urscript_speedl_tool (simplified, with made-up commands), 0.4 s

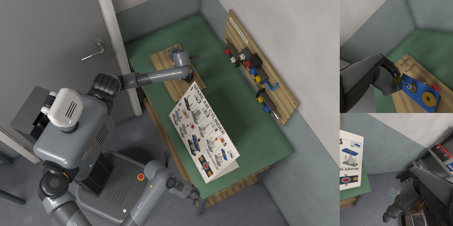R 3 1449 292, 0 100 0, 91 0 -41, 96, tips 17 -13 122, 29 106 124, 6 107 125, -18 107 121. L -18 1622 1025, 0 100 0, 33 0 -94, 17, tips 17 -29 123, 25 -62 125, 6 -63 125, -13 -42 57. Camera 1745, -3 91 40, 100 4 0

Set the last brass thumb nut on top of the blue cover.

right: speedl(in_tool([0.000, 0.000, 0.000, 0.00, 0.00, 0.00]), a=5)
right: rq_move(0)
right: set_thumb([0.000, 0.000, 0.000])
right: set_index([0.000, 0.000, 0.000])
right: set_middle([0.000, 0.000, 0.000])
right: set_ring([0.000, 0.000, 0.000])
left: speedl(in_tool([0.007, -0.004, 0.018, 0.00, 0.00, 0.00]), a=5)
left: rq_move(250)
left: set_thumb([0.000, 0.000, 0.000])
left: set_index([0.000, 0.000, 0.000])
left: set_middle([0.000, 0.000, 0.000])
left: set_ring([0.000, 0.000, 0.000])
